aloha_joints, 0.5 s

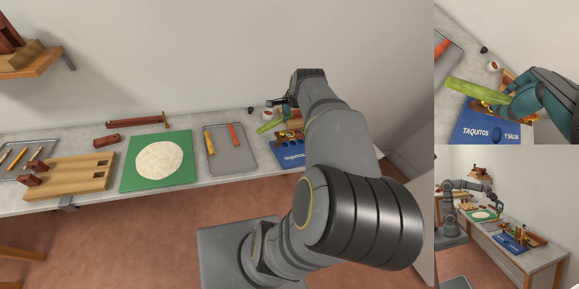R joints 23 -9 -1 111 -6 42 -2, 432 -170 229, -5 -12 -99, 94 -35 -1, 11, tips 12 23 105, 13 55 106, 6 37 56. Torso joints 522. Base. Head -10 50. Camera 15 145 630, 63 -11 -77, -17 -99 0
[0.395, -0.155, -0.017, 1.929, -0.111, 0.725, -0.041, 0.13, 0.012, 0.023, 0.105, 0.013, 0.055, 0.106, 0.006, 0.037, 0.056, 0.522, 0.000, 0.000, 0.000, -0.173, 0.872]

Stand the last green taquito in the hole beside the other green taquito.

[0.416, 0.036, 0.090, 1.678, -0.666, 0.917, 0.301, 0.00, 0.012, 0.028, 0.104, 0.013, 0.049, 0.104, 0.006, 0.037, 0.056, 0.522, 0.000, 0.000, 0.000, -0.171, 0.872]
